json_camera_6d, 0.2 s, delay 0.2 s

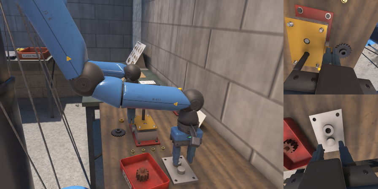R 144 227 683, -5 93 36, 97 -4 22, 42. L -50 117 897, -4 93 36, -97 4 -22, 4. Base. Camera 517, 4 -93 -36
{"right": {"position": [0.144, 0.227, 0.683], "rotation": [-0.219, -0.360, 0.907, 0.975, -0.036, 0.221], "gripper": 0.042}, "left": {"position": [-0.050, 0.117, 0.897], "rotation": [0.222, 0.357, -0.907, -0.974, 0.043, -0.221], "gripper": 0.004}, "base": [0.000, 0.000, 0.000]}

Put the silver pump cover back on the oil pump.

{"right": {"position": [0.143, 0.227, 0.683], "rotation": [-0.219, -0.360, 0.907, 0.975, -0.037, 0.220], "gripper": 0.042}, "left": {"position": [-0.050, 0.125, 0.900], "rotation": [0.222, 0.357, -0.907, -0.974, 0.051, -0.219], "gripper": 0.000}, "base": [0.000, 0.000, 0.000]}
